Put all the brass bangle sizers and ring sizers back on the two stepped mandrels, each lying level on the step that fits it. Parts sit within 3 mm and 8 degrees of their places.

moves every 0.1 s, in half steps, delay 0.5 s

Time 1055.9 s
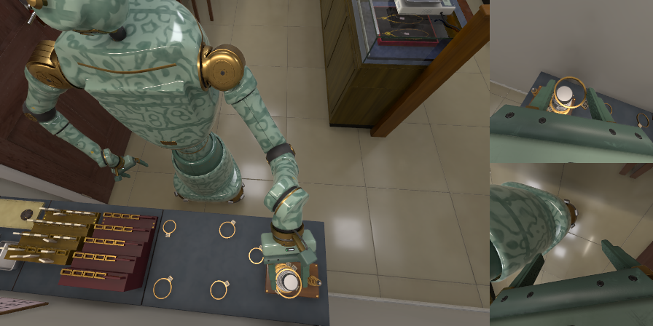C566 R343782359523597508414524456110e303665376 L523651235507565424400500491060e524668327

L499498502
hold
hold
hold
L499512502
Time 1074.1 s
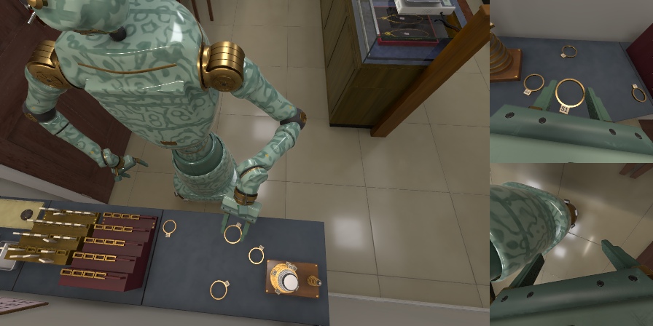C566 R343782359523597508414524456110e303666376 L486683264473564428407500536054e538671362

L562436451500472500500e503468446
L563444449500472500500e497470449
L564460451500478500500e496478460
L559478454500484498500
L550494461498490499500
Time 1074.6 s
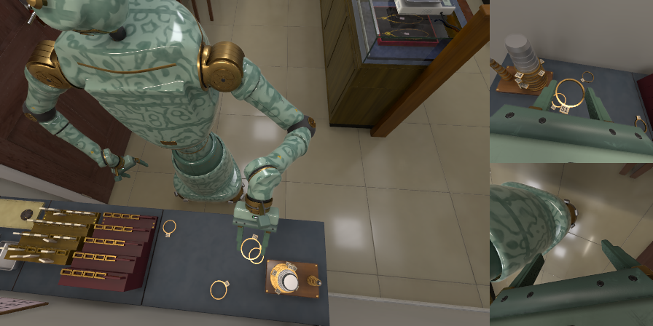C566 R343782359523597508414524456110e303665376 L501663252489564424401500515054e542662348

L538504470
L525508483498498500500
L514508490
L505506497
hold
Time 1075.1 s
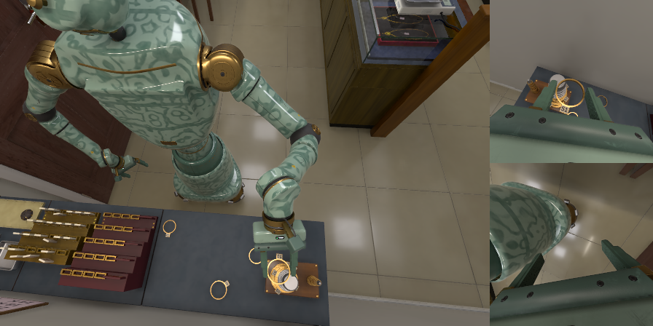C566 R343782359523597508414524456110e303666376 L518650239505565424400500493054e542655335

hold
hold
hold
L500514500
L500530500
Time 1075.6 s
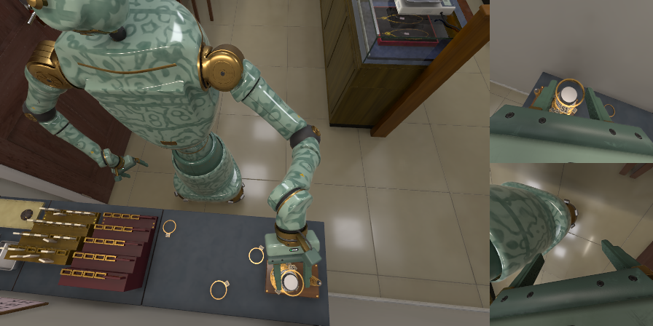C566 R343782359523597508414524456110e303665376 L524652234507564424400500490054e542655335

L500544500
L500552500e490526517
L500546500e489524515
L500536500e493518512
L500528502
L500524502
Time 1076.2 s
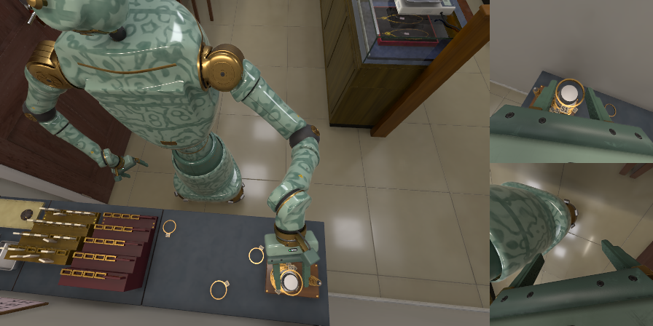C566 R343782359523597508414524456110e303665376 L524655234507564424400500490054e541656336

L500516502
L500514500
hold
hold
hold
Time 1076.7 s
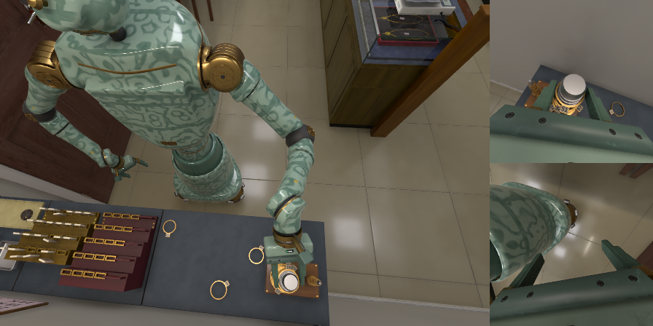C566 R343782359523597508414524456110e303666376 L524667234507564424400500490054e539662340

hold
hold
L500500502500500500510
L500500502500500500508
L500500500
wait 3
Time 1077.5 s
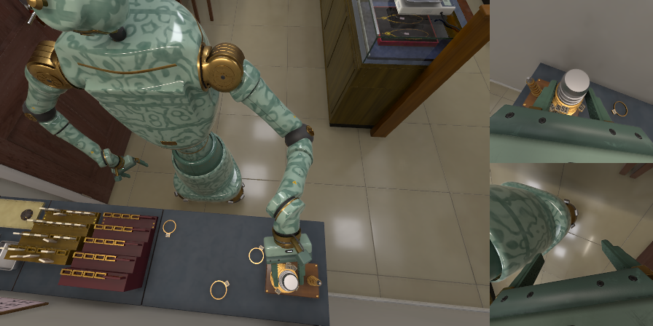C566 R343782359523597508414524456110e303666376 L524670234507564423400500490054e539663341

L498494515
L493490531
L481486548e511500528
L462484553500502500500e506504525
L434490541502504500500e491512506
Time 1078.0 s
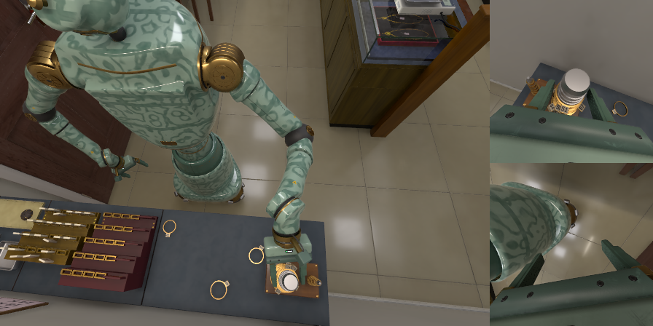C566 R343782359523597508414524456110e303666376 L524670234507564424400500490062e539663341

L409500523502506500500e472522480
L399516499500508500500e454532464
L403528477500510502500e446532458
L410540461500514502500e445528460
L418550453500518500500e449522463
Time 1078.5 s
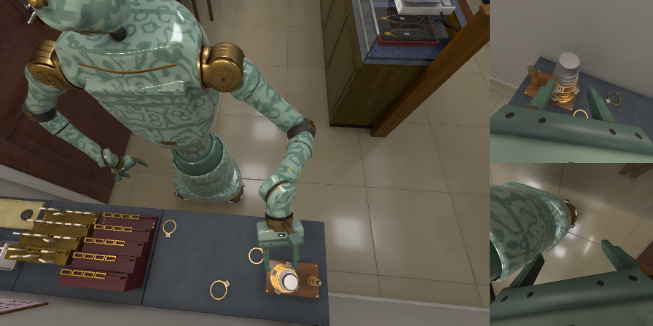C566 R343782359523597508414524456110e303665376 L518667244507564423400500491062e541663346

L423556447500518500500e452518467
L428558446498518500500e455514470
L438558452498518500500e461510475
L446556458500516500500e465508478
L461550469500512500500e473506484
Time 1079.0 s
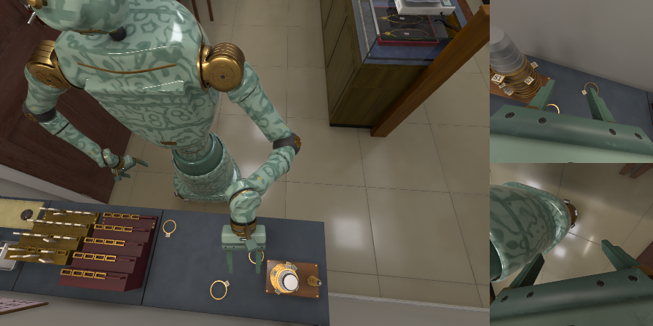C566 R343782359523597508414524456110e303665376 L493674240499565424400500501062e530670338

L474544480498508500500
L489534490
L497522497
L500510500
hold
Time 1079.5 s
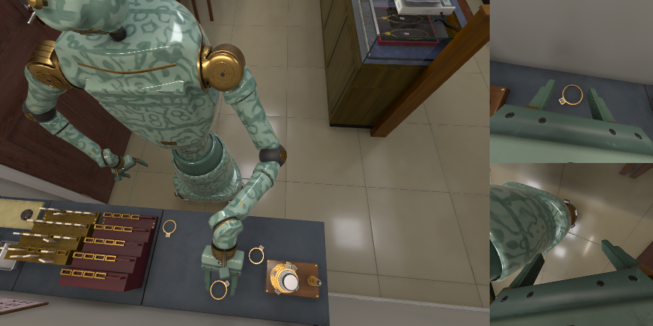C566 R343782359523597508414524456110e303665376 L477688227489565425401500515062e518673329

hold
L502500501
hold
hold
hold
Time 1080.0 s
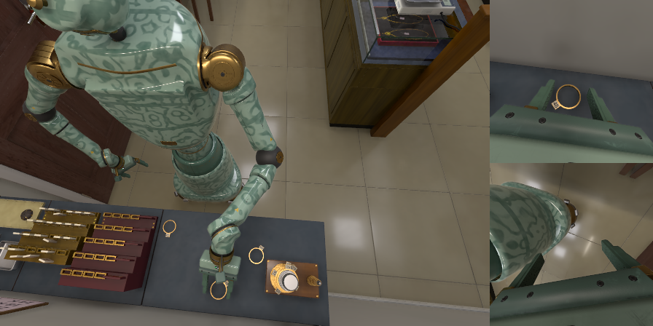C566 R343782359523597508414524456110e303665376 L473696224486564424402500518062e515675328

L500506500
L500514502
L500518502
L500518502
L500516502
L500512500
L500508500
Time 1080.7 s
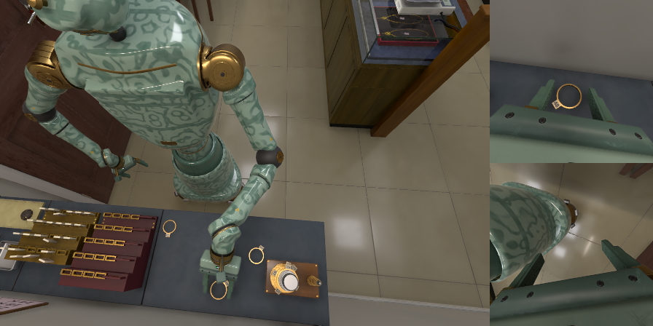C566 R343782359523597508414524456110e303665376 L474697224486564425402500518062e515675329

hold
hold
L500500502500500500494
hold
L502498500500500500494
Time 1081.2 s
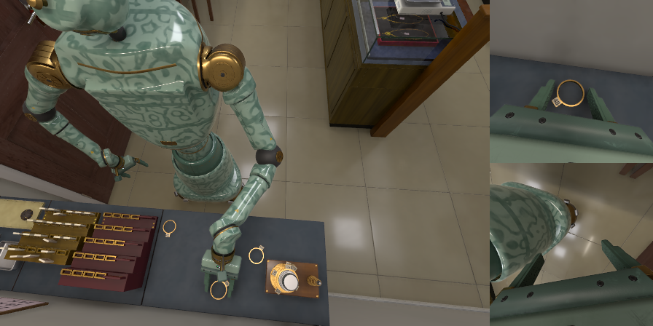C566 R343782359523597508414524456110e303666376 L474701224486564425402500518062e515675330

hold
L500498500500500500494
hold
hold
hold
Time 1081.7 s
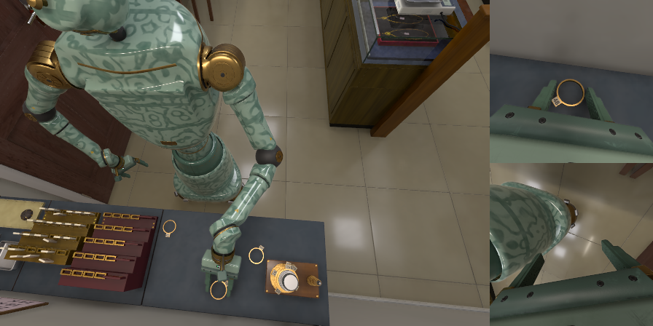C566 R343782359523597508414524456110e303665376 L474701225486564424402500518056e515676330

L502484501
L505464503500498500500
L517436504500496500500e511490493
L533414506500494500500e518484491
L546404509500492502500e526476489
L552402509500490500500
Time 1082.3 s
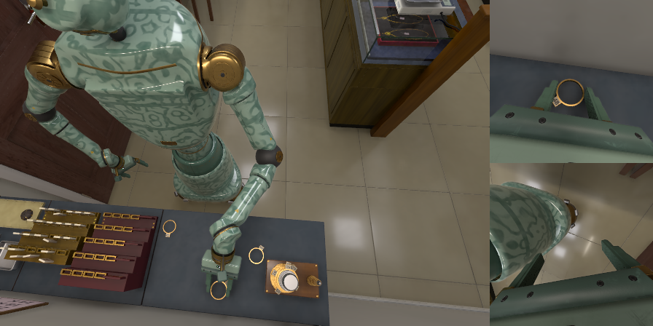C566 R343782359523597508414524456110e303665376 L474701225486564425402500518051e515675330

L556404510502490500500
L561406511502490500500
L565408512500490500500e532464490
L572412515500488500500e533464492
L581422517500486500500e537464499
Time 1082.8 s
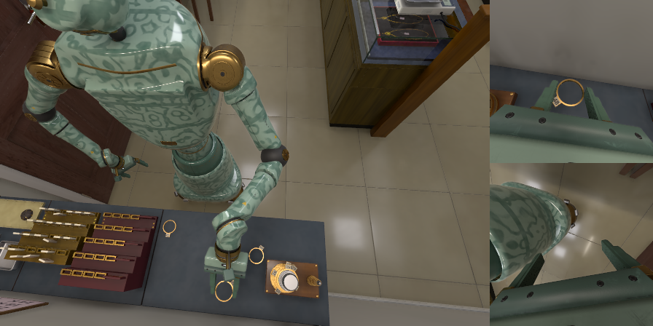C566 R343782359523597508414524456110e303665376 L482681226490564424401500513051e519672328

L587434517500484500500
L591458518500484500500
L589480519500486500500
L576498516500490498500e529492532
L559506512500494498500
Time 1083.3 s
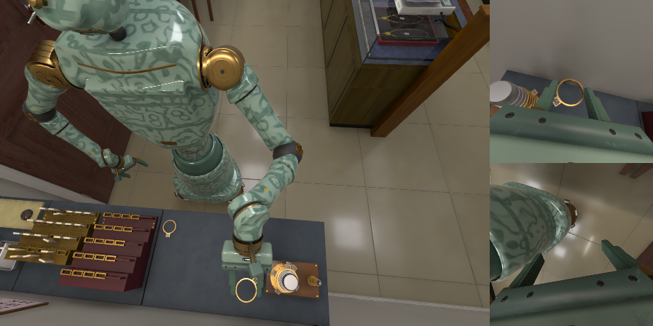C566 R343782359523597508414524456110e303665376 L499657230497564423400500503051e529662325

L537512507500496500500
L517514504
L507510502
hold
hold
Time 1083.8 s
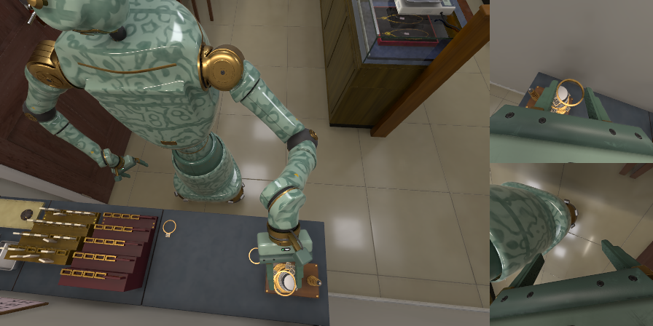C566 R343782359523597508414524456110e303665376 L521650235506564423400500492051e539656332

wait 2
L499510496
L498524492
L499536494
L500542498
L498538500
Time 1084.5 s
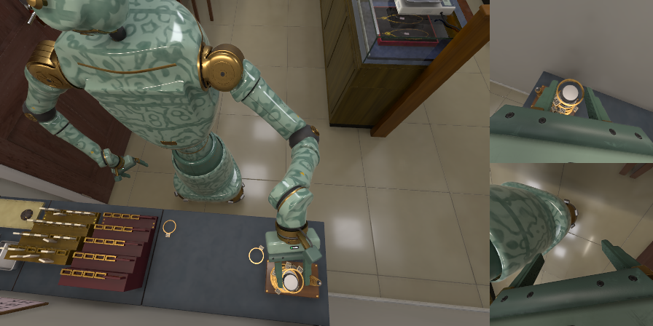C566 R343782359523597508414524456110e303665376 L525652236507564424400500490051e541656335

L498530500e492518508
L500524500e491514506
L500520500
L500516502
L500512500
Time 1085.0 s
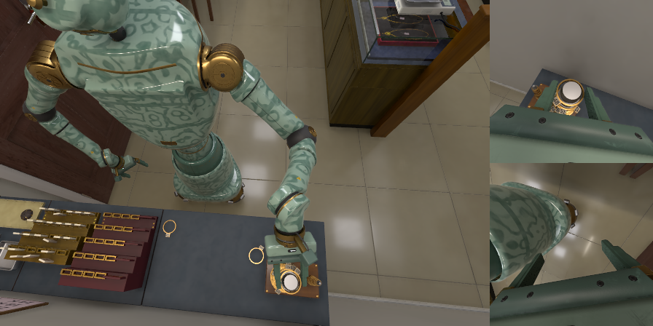C566 R343782359523597508414524456110e303665376 L525660234507564424400500490051e540659337

L500504500
hold
hold
hold
L500502500
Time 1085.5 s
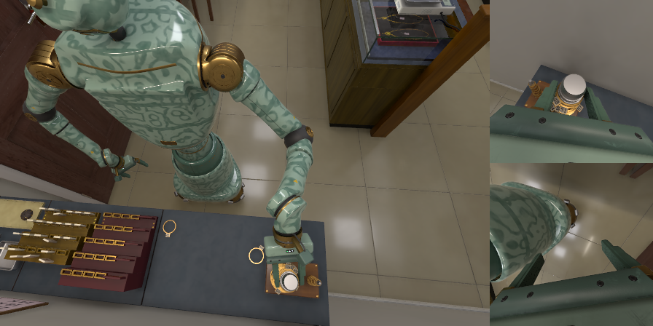C566 R343782359523597508414524456110e303665376 L525666234507564424400500490051e539662339

hold
hold
L500502500502500500510
L500502500502500500508
hold
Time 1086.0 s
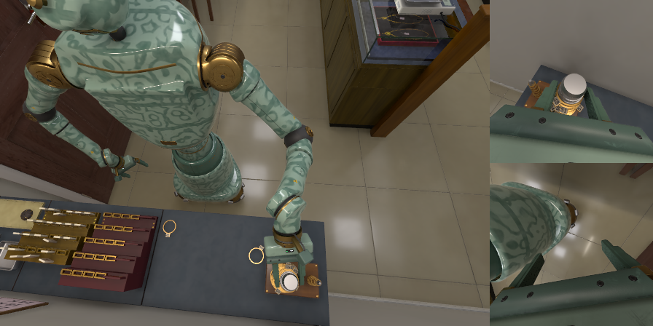C566 R343782359523597508414524456110e303665376 L524666234507564423400500490051e539663340

hold
hold
hold
L499492511
L498484525
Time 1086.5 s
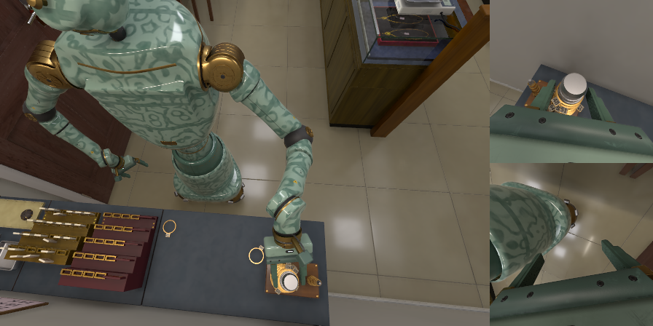C566 R343782359523597508414524456110e303665376 L524667234507564424400500490059e538662339

L495476545500498500500
L489476563502496500500e519494534
L479498571504492501500e512506538
L469524572506488500500e502518539
L463552557506484500500e485532529
L458568538507484502500e470540518
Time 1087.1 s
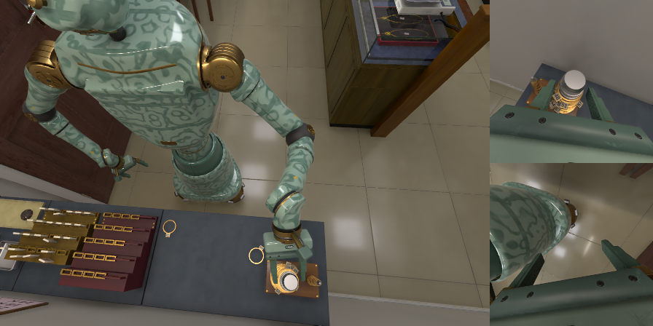C566 R343782359523597508414524456110e303665376 L524665238508564424401500490059e540662341

L453578512507488502500e457546503
L452578490504492501500e450544490
L457574478502494500500
L465566476
L477554483500498500500
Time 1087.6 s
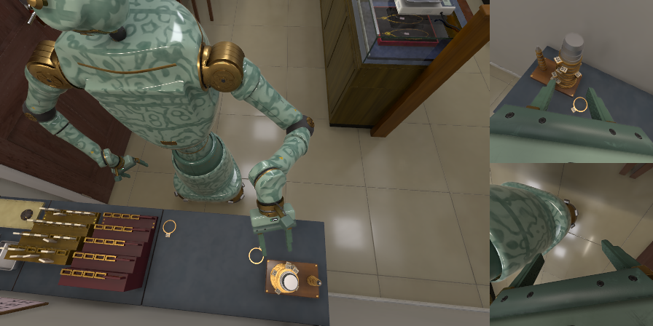C566 R343782359523597508414524456110e303665376 L517670254515567427402500480059e541665350

L487544491
L493530496
L498518499
L500508500
hold
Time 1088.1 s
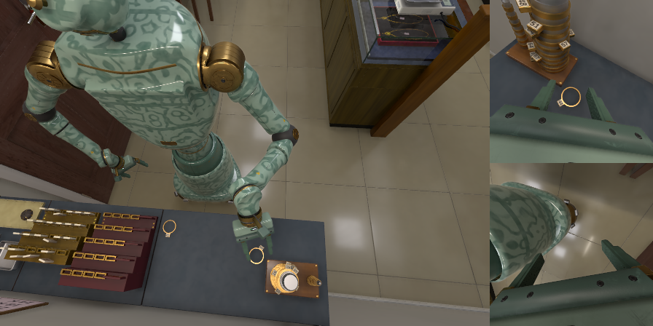C566 R343782359523597508414524456110e303665376 L506690251519569430403500474059e530675349

hold
hold
hold
hold
L500506500
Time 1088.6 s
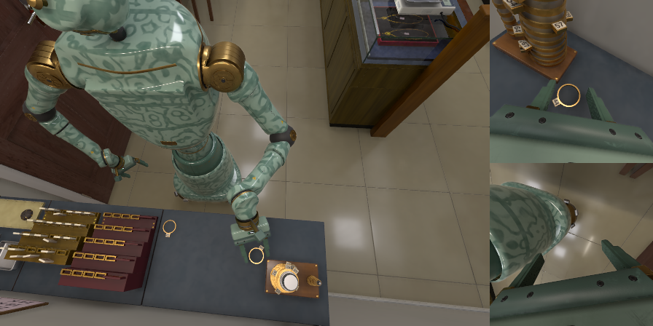C566 R343782359523597508414524456110e303665376 L504696249519569430404500473059e528676349

L500514500
L500520502
L500520502
L500516500
L500512500
L500508500
L500504502
hold
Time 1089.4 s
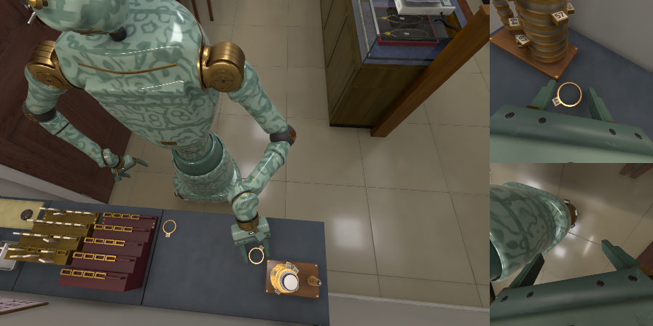C566 R343782359523597508414524456110e303666376 L505698249519569430404500474059e528677350

hold
L500500500500500502494
hold
L500498500500500500500
L500498500500500500494
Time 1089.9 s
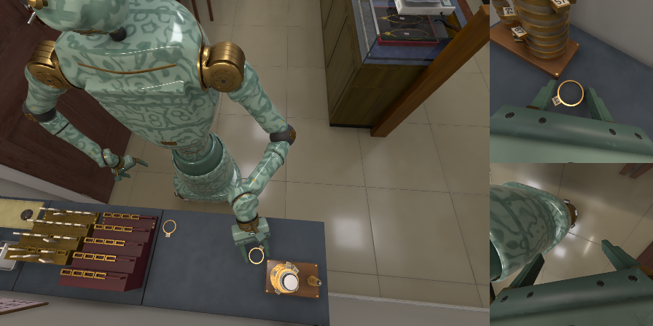C566 R343782359523597508414524456110e303666376 L505701250519569430404500474059e528677351

hold
L500500500500500500494
hold
hold
hold
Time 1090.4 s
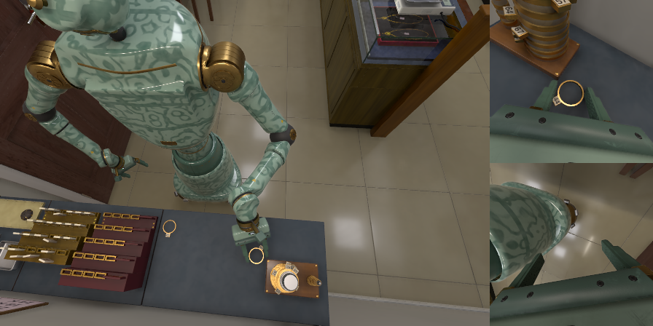C566 R343782359523597508414524456110e303666376 L505701249519569430404500474048e528677351

hold
L500486500
L500470500e497500495
L500444500e497498486
L500422500e498492476
L504408499500502498500e500488467
L505402497
